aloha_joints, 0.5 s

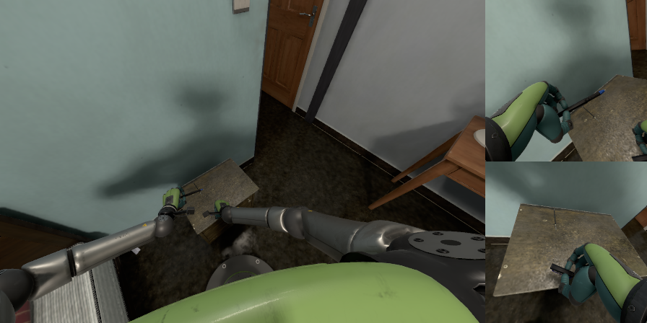R joints 28 3 -82 44 -7 -27 103, 451 51 31, -8 35 -93, 99 -7 -11, 2, tips 18 34 107, 19 57 107, 6 45 62, -10 43 56, -22 42 51. L joints 38 44 -93 94 -31 -48 122, 508 173 210, 36 -20 -91, -93 -9 -35, 0, tips 18 -37 107, 18 -57 109, 6 -45 62, -10 -43 56, -22 -42 51. Camera 121 -18 949, 57 -15 -81, -25 -97 0
[0.671, 0.773, -1.626, 1.639, -0.535, -0.841, 2.136, 0.00, 0.018, -0.037, 0.107, 0.018, -0.057, 0.109, 0.006, -0.045, 0.062, -0.010, -0.043, 0.056, -0.022, -0.042, 0.051, 0.482, 0.053, -1.436, 0.773, -0.122, -0.479, 1.806, 0.03, 0.018, 0.034, 0.107, 0.019, 0.057, 0.107, 0.006, 0.045, 0.062, -0.010, 0.043, 0.056, -0.022, 0.042, 0.051]

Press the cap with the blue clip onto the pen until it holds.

[0.616, 0.775, -1.581, 1.679, -0.652, -0.813, 2.289, 0.00, 0.019, -0.045, 0.102, 0.020, -0.051, 0.106, 0.006, -0.045, 0.063, -0.010, -0.043, 0.055, -0.022, -0.042, 0.051, 0.746, 0.250, -1.553, 1.183, 0.528, -0.829, 1.374, 0.00, 0.019, 0.045, 0.100, 0.020, 0.049, 0.103, 0.006, 0.045, 0.063, -0.010, 0.043, 0.056, -0.021, 0.041, 0.051]
